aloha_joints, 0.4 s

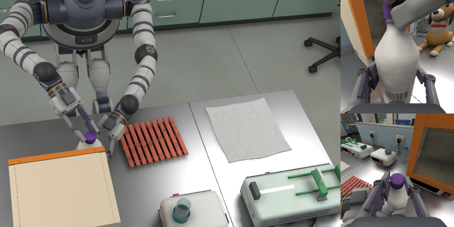R joints 137 23 76 53 -70 -36 0, 720 -97 212, 78 45 -44, 50 -87 0, 34. L joints 107 0 108 33 -68 -22 -40, 732 -90 100, 68 -71 -20, -72 -70 1, 79. Torso joints 379. Camera 1680 -243 1512, -59 25 -77, 25 96 12
[1.874, -0.005, 1.877, 0.581, -1.183, -0.383, -0.698, 0.66, 2.386, 0.396, 1.334, 0.933, -1.220, -0.636, 0.000, 0.29, 0.379]

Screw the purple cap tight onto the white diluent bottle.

[1.880, -0.014, 1.873, 0.565, -1.185, -0.394, -0.698, 0.58, 2.596, 0.180, 0.948, 1.061, -1.697, -0.713, 1.059, 0.21, 0.379]
